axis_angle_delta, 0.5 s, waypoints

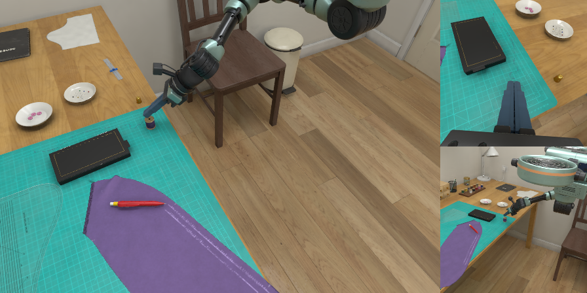R 525 -239 64, 64 -33 -70, -46 -89 0, 0. Camera 663 477 732, -30 -57 -76, -88 47 0

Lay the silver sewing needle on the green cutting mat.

position: 0.0 0.0 4.3; rotation: -1.00 0.03 0.01 0.1; gripper: 0.0
